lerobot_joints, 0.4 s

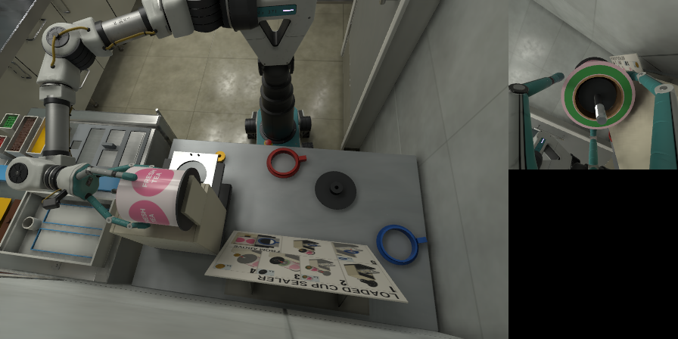R joints 106 74 -117 79 9 78 -110, 602 -293 348, 15 99 -2, 2 -2 -100, 133, tips 0 -71 199, 66 38 200, -61 36 200. Torso joints 248. Base. Camera 801 -5 887, -41 -9 -91, -2 100 -9
{"j1.pos": 106.2, "j2.pos": 73.8, "j3.pos": -117.1, "j4.pos": 79.2, "j5.pos": 8.7, "j6.pos": 77.9, "j7.pos": -109.8, "grip.pos": 76, "thumb_x.pos": 0.0, "thumb_y.pos": -71.4, "thumb_z.pos": 199.0, "index_x.pos": 65.6, "index_y.pos": 38.0, "index_z.pos": 199.6, "middle_x.pos": -61.1, "middle_y.pos": 35.8, "middle_z.pos": 199.7, "t1.pos": 248.4, "forward.pos": 0.0, "left.pos": 0.0, "turn_left.pos": 0.0}

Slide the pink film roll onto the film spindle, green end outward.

{"j1.pos": 105.5, "j2.pos": 74.2, "j3.pos": -116.7, "j4.pos": 74.2, "j5.pos": 8.4, "j6.pos": 83.2, "j7.pos": -109.4, "grip.pos": 74, "thumb_x.pos": 0.0, "thumb_y.pos": -72.0, "thumb_z.pos": 199.0, "index_x.pos": 61.6, "index_y.pos": 36.0, "index_z.pos": 199.6, "middle_x.pos": -61.1, "middle_y.pos": 36.2, "middle_z.pos": 199.7, "t1.pos": 248.4, "forward.pos": 0.1, "left.pos": -0.1, "turn_left.pos": 0.0}
